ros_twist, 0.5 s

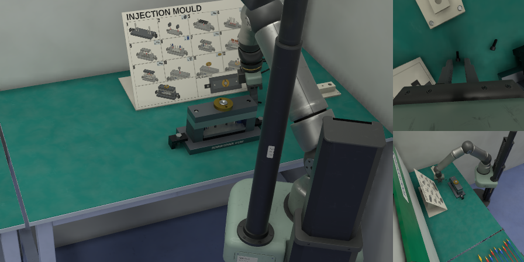R 561 174 15, 3 -17 -99, -98 -18 0, 24. Base. Camera -1151 245 1173, 79 5 -61, 11 -99 7

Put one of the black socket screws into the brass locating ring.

twist: {linear: {x: 0.000, y: 0.000, z: 0.031}, angular: {x: 0.00, y: 0.00, z: 0.00}}
gripper: {position: 0.000}
cmd_vel: {linear: {x: 0.000, y: 0.000}, angular: {z: 0.000}}
